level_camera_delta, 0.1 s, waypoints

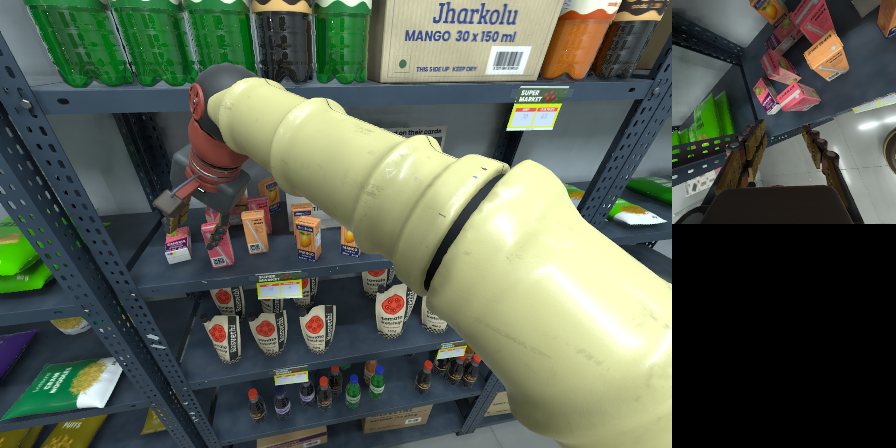R -254 273 411, -51 80 31, 81 57 -14, 58. Base. Head -10 32. Camera 400, 0 53 85, 100 0 0

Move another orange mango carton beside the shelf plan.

R533506507480511514500 B499500500 E500501
